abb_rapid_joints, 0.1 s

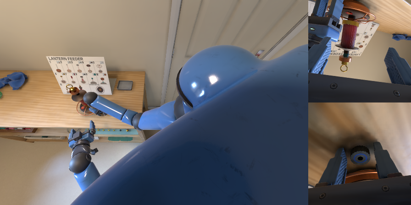R joints -20 27 79 -1 -94 4, 606 -23 866, 20 6 -98, -28 96 0, 48. L joints -13 -17 132 4 -47 -4, 502 104 992, 88 -26 -39, 29 96 0, 94. Torso joints 674. Base. Camera 76 -49 1584, 35 -37 -86, -73 -68 0
T_ROB_R: MoveAbsJ [-20.5,27.2,78.8,-0.8,-94.1,4.2], vmax, fine, tool0;
T_ROB_R: g_MoveTo 48.1;
T_ROB_L: MoveAbsJ [-13.3,-17.5,132.0,4.2,-47.5,-4.3], vmax, fine, tool0;
T_ROB_L: g_MoveTo 94.0;
Set_torso [674.3];
Set_base [0.0,0.0,0.0];

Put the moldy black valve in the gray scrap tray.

T_ROB_R: g_MoveTo 42.1;
Set_base [0.0,0.1,0.0];
